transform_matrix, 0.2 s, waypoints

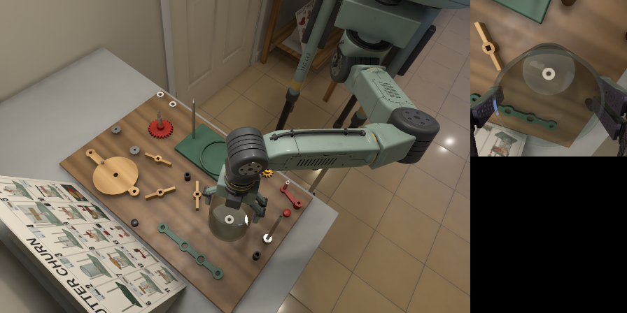R 761 -172 111, 0 0 -100, -13 99 0, 109. Base. Camera 1068 -128 807, -54 -11 -84, -36 93 11
matrix: -0.992 -0.127 -0.001 0.761 -0.127 0.992 -0.001 -0.172 0.001 -0.001 -1.000 0.111; gripper: 0.109
base: 0.000 0.000 0.000

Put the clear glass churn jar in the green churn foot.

matrix: -0.974 -0.225 -0.003 0.732 -0.225 0.974 -0.002 -0.211 0.003 -0.002 -1.000 0.164; gripper: 0.099
